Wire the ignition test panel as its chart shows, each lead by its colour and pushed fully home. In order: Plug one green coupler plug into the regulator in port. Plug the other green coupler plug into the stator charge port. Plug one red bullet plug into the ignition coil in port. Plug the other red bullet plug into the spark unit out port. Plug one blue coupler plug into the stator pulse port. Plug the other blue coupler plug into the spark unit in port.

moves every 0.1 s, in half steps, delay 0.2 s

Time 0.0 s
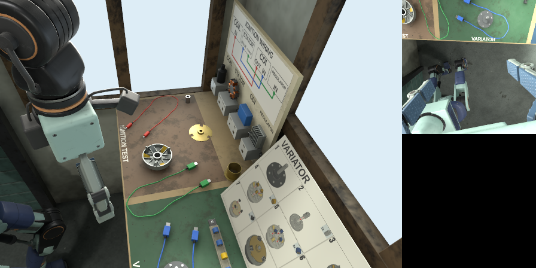C547 R460604313500600499553499415138e374526328

hold
B502502496
B508508486
B516516472
B522522460
B527527452
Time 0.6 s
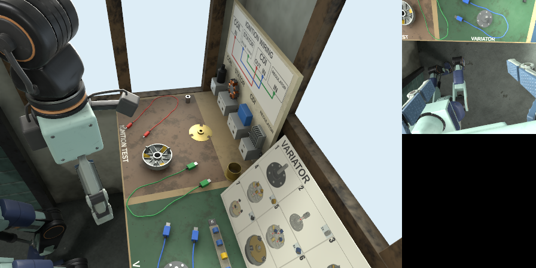C547 R460604313500600500550500414138e374526330

B530529447
B531530446
B530528449
B525524456
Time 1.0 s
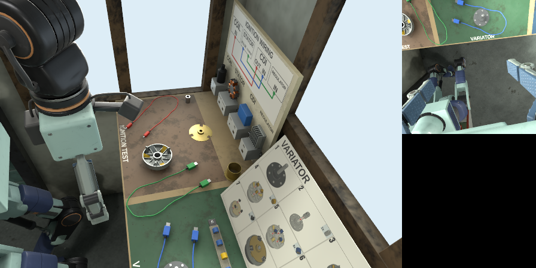C547 R461604314500600500537500407138e378526342

B519518466
B511511479
B504504492
hold
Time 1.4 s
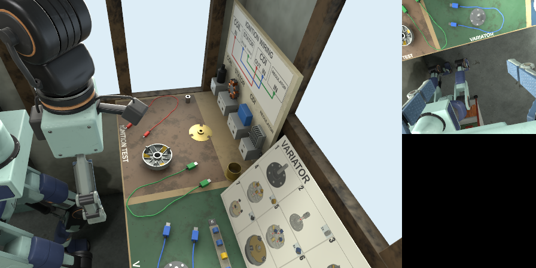C547 R462604315500600499525499403138e384526354

hold
hold
hold
hold
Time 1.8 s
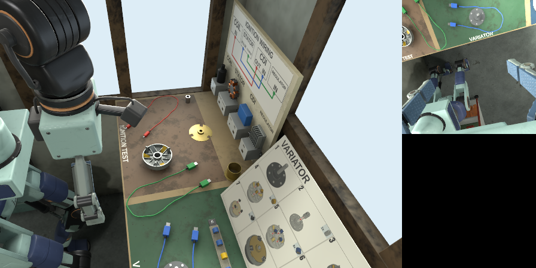C547 R462604314500600499525499403138e384526355

R514514514500498498460
R528532530501496496460
R543550547503494494460
R550558556503492490460
R555562563503492490460
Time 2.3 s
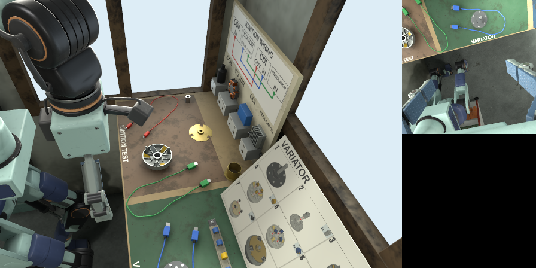C547 R465607318501600500526499403132e385526354

R555562563503492490460
R557564561505492489460
R557562561505492489460
R557564561505492489471
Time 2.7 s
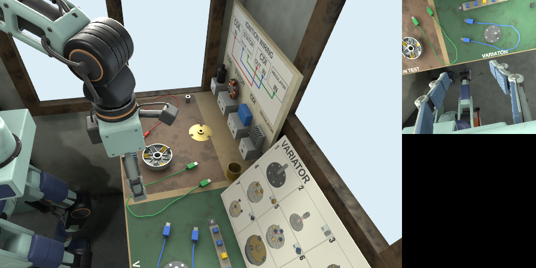C547 R477621330508600502532499405077e390527352

R557562561504492487500
R555562561504490487500
R555564563505490489500
R557564561505492489500e555528476
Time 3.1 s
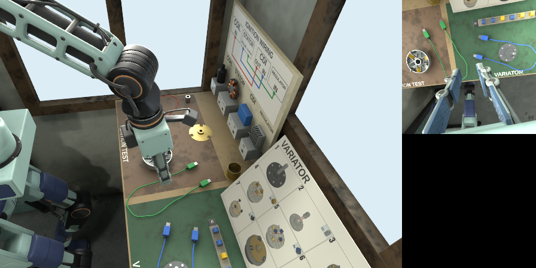C547 R489635344515599506538500407034e399531347

R557562561505492489500
R555562559505492489500
R555564559505492489500
R552568555507492489500
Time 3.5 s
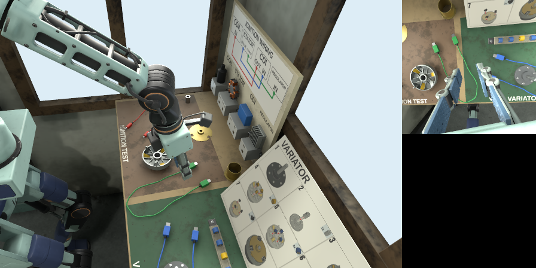C547 R501649357521597510544500410034e411537342

R547570548507492489500
R538574539505492489500
R530576530505492489500
R518566516505494491500
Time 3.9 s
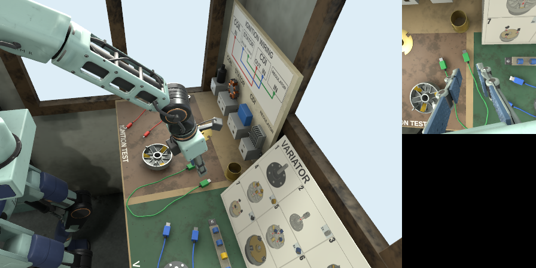C547 R512664370527595516550501413034e425545342

R506550503503496494500
R500528498
hold
hold
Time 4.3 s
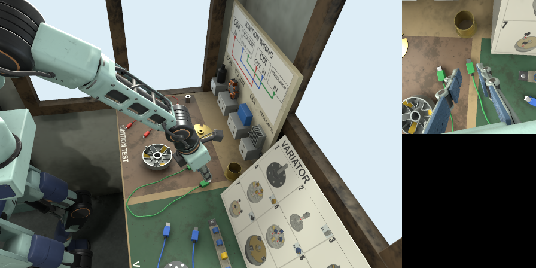C547 R517678374531593520554500416034e434554340

hold
hold
R502518502
R504534501
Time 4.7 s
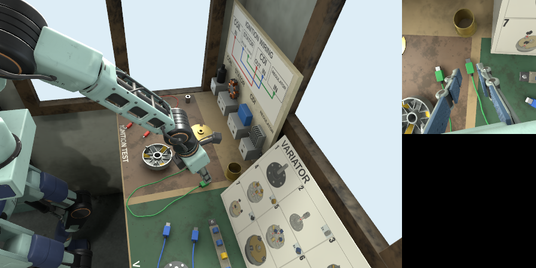C547 R517679374531593520554500416034e434554340

R504546501
R504548501
R503544504
R502534502
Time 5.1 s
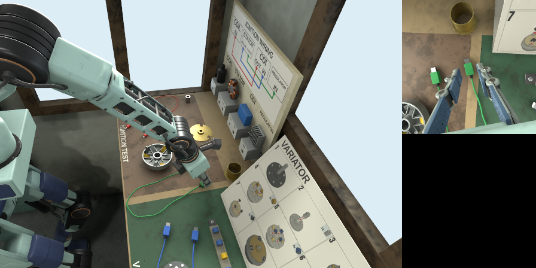C547 R517687374531593520554500416034e438557340

R500518500
R500506500
hold
hold
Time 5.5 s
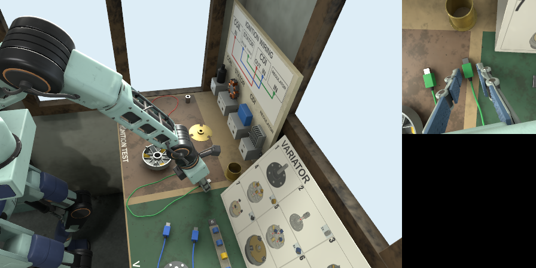C547 R518693375531593520554500416034e442562341

R500500500500500500466
hold
hold
hold
hold
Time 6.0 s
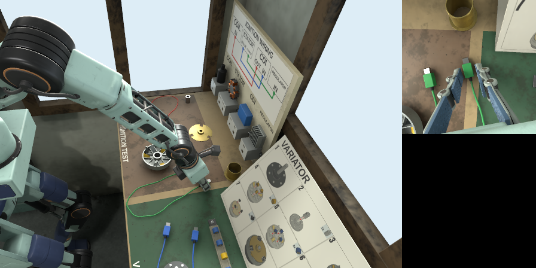C547 R518693375531593520554500416024e442562341

hold
R500496500500502500500
R502474500
R503448504500504500500
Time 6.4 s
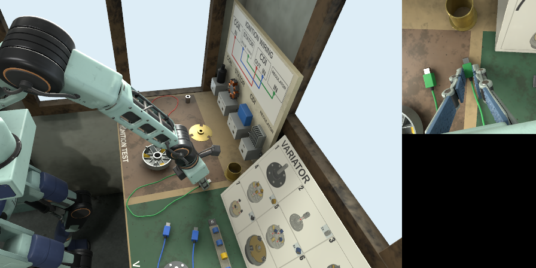C547 R518693375531593520554500416017e442562341

R508424511500510500500
R515412522500514500500
R528418545500518500500
R539438561500522500500
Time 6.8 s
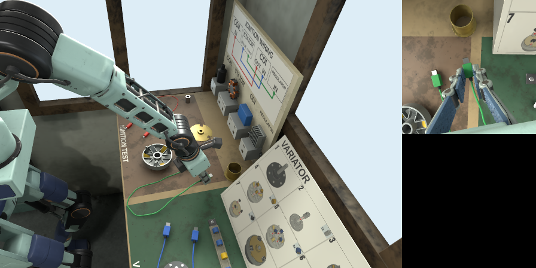C547 R518683376533593519551500414017e437556344

R550470572498522500500
R557496575498520500500
R558524557498518500500e542542559
R555538535500516498500
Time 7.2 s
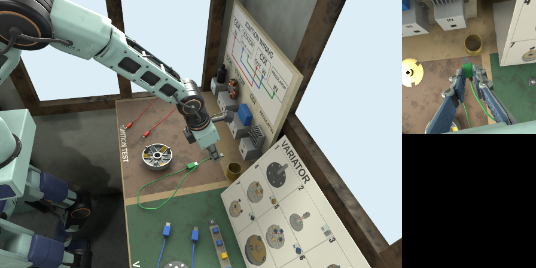C547 R527669388535593514537500407017e436551358

R549532517502510498500
R540520511500506498500
R523508503
R508502501
